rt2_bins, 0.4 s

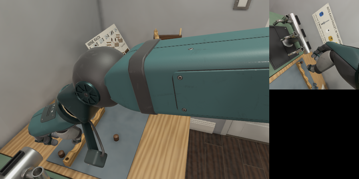R 116 587 1093, 29 14 -95, -28 96 5, 30, tips 16 25 124, 21 70 125, 4 70 125. Base. Camera -58 358 1403, 76 26 -60, 31 -95 -3

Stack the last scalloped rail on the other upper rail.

0 182 174 123 127 126 111 165 127 126 128 128 128 128 128 128 128 128 128 128
